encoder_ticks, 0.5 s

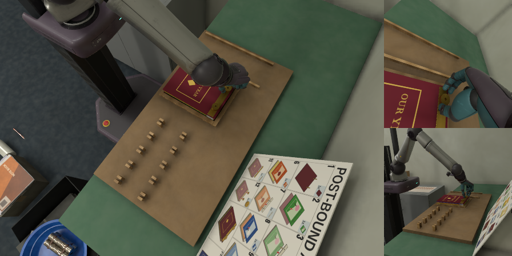R joints 17 49 21 89 33 37 -101, 588 82 67, 1 -1 -100, 35 94 -1, 29, tips 15 25 125, 24 68 126, 6 68 125, -10 40 66, -22 39 59. Torso joints 717. Base. Camera 707 -290 702, -21 27 -94, 84 53 -4
2247,2610,2285,3059,2422,2472,904,29,15,25,125,24,68,126,6,68,125,-10,40,66,-22,39,59,717,0,0,2048

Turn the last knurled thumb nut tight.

2146,2804,2313,2664,2089,3058,497,27,15,26,124,24,68,126,6,68,125,-10,40,66,-22,39,59,717,0,0,2048
